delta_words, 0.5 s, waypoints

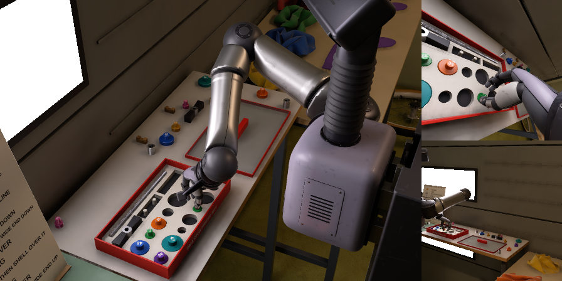R -36 863 891, 0 100 0, -45 0 89, 21, tips 13 22 105, 20 56 106, 6 56 105, -9 33 55. Base. Camera 914, 0 61 79, 100 0 0

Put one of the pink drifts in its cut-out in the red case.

R left 144 up 14 near 17 ccw 33 close 1t500500500i500500500m500500500r500500500 B500500500
